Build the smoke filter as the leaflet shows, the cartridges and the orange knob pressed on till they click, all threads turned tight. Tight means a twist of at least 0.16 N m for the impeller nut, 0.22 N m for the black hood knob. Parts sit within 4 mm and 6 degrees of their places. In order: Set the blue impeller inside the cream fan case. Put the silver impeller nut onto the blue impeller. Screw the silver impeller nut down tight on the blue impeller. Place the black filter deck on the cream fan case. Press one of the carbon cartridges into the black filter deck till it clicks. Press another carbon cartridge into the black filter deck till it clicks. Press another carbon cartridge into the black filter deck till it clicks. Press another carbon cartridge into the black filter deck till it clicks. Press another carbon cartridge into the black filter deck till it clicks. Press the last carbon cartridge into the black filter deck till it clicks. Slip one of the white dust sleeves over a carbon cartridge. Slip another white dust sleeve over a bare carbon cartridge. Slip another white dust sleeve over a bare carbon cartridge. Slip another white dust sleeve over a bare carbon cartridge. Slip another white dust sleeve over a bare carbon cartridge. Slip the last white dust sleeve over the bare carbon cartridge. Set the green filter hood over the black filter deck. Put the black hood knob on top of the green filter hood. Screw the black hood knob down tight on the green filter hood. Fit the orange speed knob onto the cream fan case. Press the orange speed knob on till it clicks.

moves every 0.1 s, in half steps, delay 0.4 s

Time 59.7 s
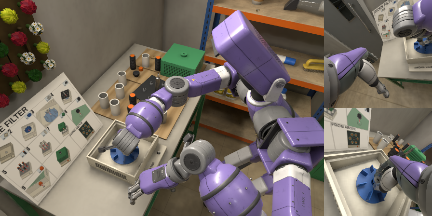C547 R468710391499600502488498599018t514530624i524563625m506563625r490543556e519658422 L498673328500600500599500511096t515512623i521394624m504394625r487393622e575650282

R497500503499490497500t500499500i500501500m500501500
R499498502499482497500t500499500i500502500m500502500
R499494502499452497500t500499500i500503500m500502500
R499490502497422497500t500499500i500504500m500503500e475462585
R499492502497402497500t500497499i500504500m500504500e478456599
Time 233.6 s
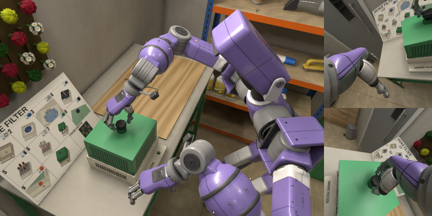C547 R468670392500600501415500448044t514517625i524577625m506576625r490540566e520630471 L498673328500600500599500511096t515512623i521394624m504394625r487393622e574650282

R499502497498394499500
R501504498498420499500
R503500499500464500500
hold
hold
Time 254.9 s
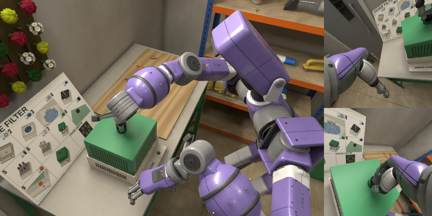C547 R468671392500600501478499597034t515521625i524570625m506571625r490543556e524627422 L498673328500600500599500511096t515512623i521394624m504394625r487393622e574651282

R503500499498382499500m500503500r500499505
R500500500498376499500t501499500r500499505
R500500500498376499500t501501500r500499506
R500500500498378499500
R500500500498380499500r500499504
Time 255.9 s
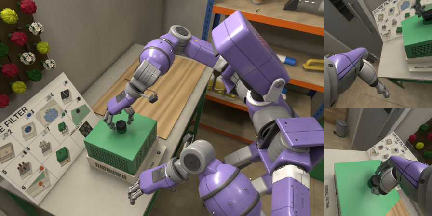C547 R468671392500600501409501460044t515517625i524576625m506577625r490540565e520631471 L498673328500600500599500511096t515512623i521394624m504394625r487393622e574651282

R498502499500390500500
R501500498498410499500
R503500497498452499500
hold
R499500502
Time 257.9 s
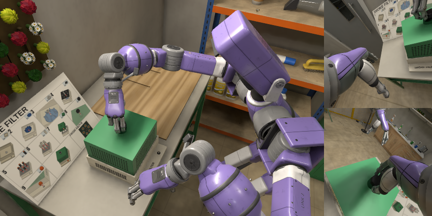C547 R467671391500600501501501400034t514521624i524571626m506570625r490540566e515644463 L498673328500600500599500511096t515512623i521394624m504394625r487393622e574651282

R501500498497610501500r500500497e504450467
R499500497498614499500r500500497
R499500497500620500500
R499500497502622501500t506531489r500501498e497466392
R499500497501622503500
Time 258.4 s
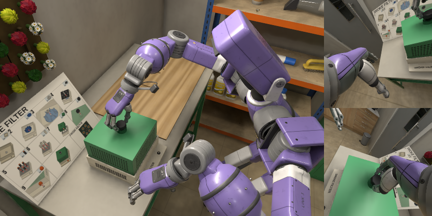C547 R468671392499600500419500442031t513524624i524570625m506570625r490540561e519636473 L498673328500600500599500511096t515512623i521394624m504394625r487393622e574650282

R498500499501622503500
R498500499500620500500r500501499e513500373
R498500499500602500500
R498502499502590501500e524516389
R500502500503576499500t508532489m499486494r500501499e535512394
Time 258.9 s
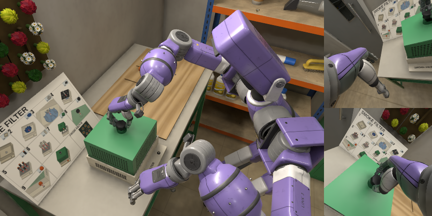C547 R468671392499600500415499553031t514524624i524569625m507569625r490541558e519627445 L498673328500600500599500511096t515512623i521394624m504394625r487393622e574651282

R500500500500546500500
hold
hold
R498500499
hold
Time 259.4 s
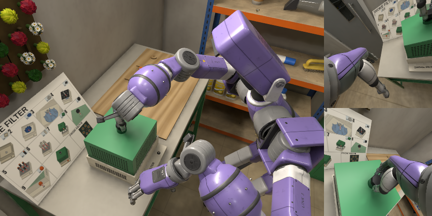C547 R468671392500600501476499597031t513524624i524569625m507569625r490542557e524629422 L498673328500600500599500511096t515512623i521394624m504394625r487393622e574651282

hold
R500500500500500500500
hold
hold
hold
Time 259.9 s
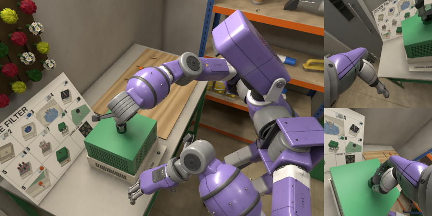C547 R468671391499600501482499598030t514524624i524570625m506569625r490543556e525629420 L498673328500600500599500511096t515512623i521394624m504394625r487393622e574650282

R497500501501498498500t506526492i498487496m500489496
R497500501501494498500t502510498i499495499m500496499
R497500501499490497500t500499500i500501500m500501500
R497500501499482497500t500499500i500501500m500501500
R499502502499454497500t500499500i500502500m500502500e478490560
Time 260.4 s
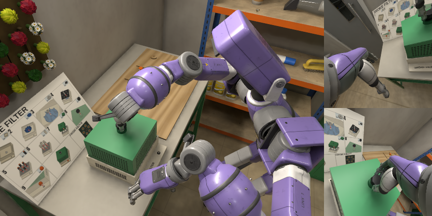C547 R468671391499600501482498598031t514524624i524570625m506569625r490543556e525629420 L498673328500600500599500511096t515512623i521394624m504394625r487393622e574650282

R500500500499424497500t501499500i500503500m500503500
R499498502497404497500t500496500i500505500m500505500r500500501
R502498501500392496500t500495500m500505500r500499505
R503500499500382496500i500503500
R503500499499376497500t500499500r500499505e497508623
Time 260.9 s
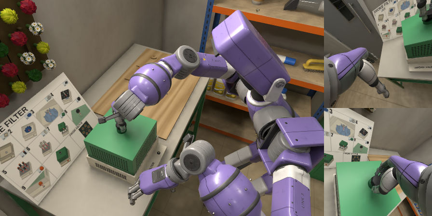C547 R467671392499600501458499591036t514520624i524571626m506571625r490543556e523627426 L498673328500600500599500511096t515512623i521394624m504394625r487393622e574650282

R502502501498378499500t500501500r500499505
R502500501498376499500r500499505e503534601
R500502500499378497500
R500500500499386497500
R498500499499392497500
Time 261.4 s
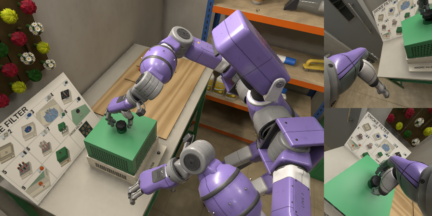C547 R467671392500600501401500512046t515516624i524576626m506577625r490541562e520624456 L498673328500600500599500511096t515512623i521394624m504394625r487393622e574650282

R497500501496392499500
R497500501496394499500
R498502499499392497500
R499502497499390497500
R501502496498416499500
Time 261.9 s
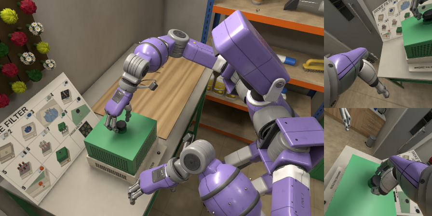C547 R468671392500600502439501421045t515517624i524576626m506577625r490541566e519636473 L498673328500600500599500511096t515512623i521394624m504394625r487393622e574651282

R503500497498460499500
hold
hold
Rt500501500i500499500m501499500
R500500500502502501500t500505500i500495500m501495500
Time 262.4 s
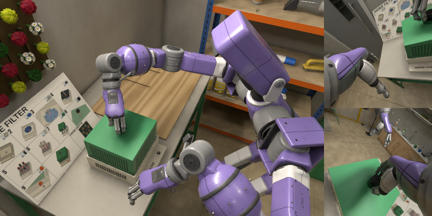C547 R467671391500600499521499402045t515517624i524576626m506577625r490541566e515644457 L498673328500600500599500511096t515512623i521394624m504394625r487393622e574651282

R500500500502504501500
R499500502500508500500t500505500i500495500m500495500
R499502502500508500500t500505500i500494500m500495500
R500502500500508500500i500497500m500495500
R500502500500510500500t501505499i500497499m500497499
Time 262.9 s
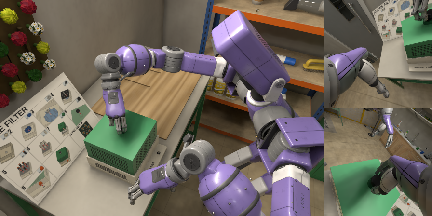C547 R468671391500600500520500402038t515520625i524573626m507573625r490541566e515644457 L498673328500600500599500511096t515512623i521394624m504394625r487393622e574651282

R499502502500526500500t502517496i499492498m499493497r500500498
R499502502500546500500t504529491i498487496m499488495r500500497
R499500502500556500500t504531489i498485495m499485494
R500500500499556502500t504531489i498483495m499484494r500500497
R500500500499558502500r500500497e513484541
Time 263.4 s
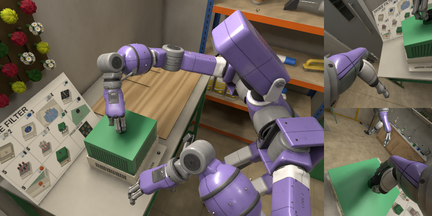C547 R468671392500600500507500400033t514523624i524570625m507570625r490541566e515644461 L498673328500600500599500511096t515512623i521394624m504394625r487393622e574651282

R500500500498556499500
R500500500498556499500r500500497
R500500500500556500500
R500500500500556500500e508472507
R500500500500558500500r500501498
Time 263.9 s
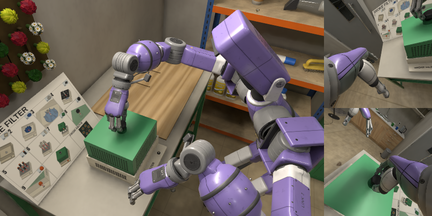C547 R468671392500600500462500407030t515524624i524570625m506570625r490541561e517643471 L498673328500600500599500511096t515512623i521394624m504394625r487393622e574650282

R498500499499558502500
R498500499499558502500
R500500500500558500500m500485495r500501498e502472477
R500500500500558500500
R500500500500558500500
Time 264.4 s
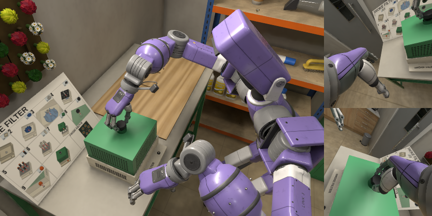C547 R468671392500600500422500438030t515524624i524570625m506570625r490541558e519637474 L498673328500600500599500511096t515512623i521394624m504394625r487393622e574650282

R500500500500556500500
R498500499500556500500e500478455
R498500499499556502500
R500500500501558503500
R499500502502558501500
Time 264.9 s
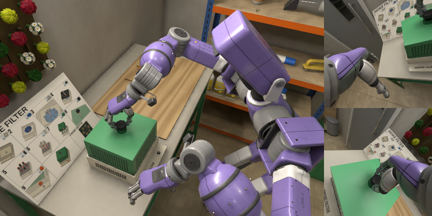C547 R468671392500600500401500485030t515524624i524569625m506570625r490542556e519631467 L498673328500600500599500511096t515512623i521394624m504394625r487393622e574651282

R499500502500558500500
R499500502500556500500
R499500502500556500500e503496441
R500500500502554501500
R500500500501542503500
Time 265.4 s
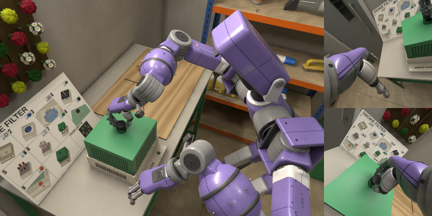C547 R468671392499600501409499541030t514524624i525569625m507569625r490542556e519627452 L498673328500600500599500511096t515512623i521394624m504394625r487393622e574651282

R501500503500526500500e506494472
R501500503500520500500t510531490m499484494r500501500
R500500500500496500500e499504504
hold
Rt511531489
